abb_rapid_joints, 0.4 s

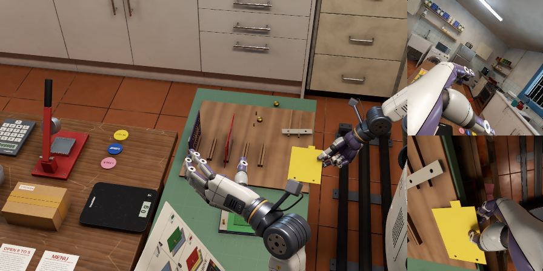R joints 75 119 -129 124 74 -5 141, 286 -444 28, 81 51 -29, -9 -38 -92, 24, tips 17 47 122, 21 88 125, 4 84 125, -10 40 66, -21 39 59. L joints 45 14 -18 131 26 -66 88, 532 29 487, 38 -92 -11, -88 -33 -34, 96, tips 15 12 123, 21 -106 124, 4 -106 125, -13 -107 122, -28 -104 102. Torso joints 688. Base. Camera 378 761 1304, 17 -69 -71, -98 -20 -4
T_ROB_R: MoveAbsJ [74.6,119.3,-129.4,124.1,73.6,-5.4,140.5], vmax, fine, tool0;
T_ROB_R: g_MoveTo 24.1;
T_ROB_R: Set_thumb [16.8,47.0,121.8];
T_ROB_R: Set_index [20.7,87.8,125.2];
T_ROB_R: Set_middle [3.9,84.4,125.4];
T_ROB_R: Set_ring [-9.9,40.4,66.4];
T_ROB_R: Set_little [-21.3,39.0,59.4];
T_ROB_L: MoveAbsJ [45.1,14.2,-18.4,130.8,25.7,-66.2,87.7], vmax, fine, tool0;
T_ROB_L: g_MoveTo 96.0;
T_ROB_L: Set_thumb [15.0,12.0,123.1];
T_ROB_L: Set_index [21.1,-105.6,124.2];
T_ROB_L: Set_middle [4.0,-106.2,125.3];
T_ROB_L: Set_ring [-12.6,-106.9,121.5];
T_ROB_L: Set_little [-28.1,-104.4,102.2];
Set_torso [687.5];
Set_base [0.0,0.0,0.0];

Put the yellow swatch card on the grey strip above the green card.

T_ROB_R: MoveAbsJ [76.2,119.4,-129.9,124.0,72.8,-6.5,141.2], vmax, fine, tool0;
T_ROB_R: g_MoveTo 23.9;
T_ROB_R: Set_thumb [17.1,47.4,121.5];
T_ROB_R: Set_index [20.8,87.0,125.2];
T_ROB_R: Set_middle [3.9,83.7,125.5];
T_ROB_R: Set_ring [-9.9,40.4,66.5];
T_ROB_R: Set_little [-20.9,39.0,59.3];
Set_base [0.0,-0.1,0.0];
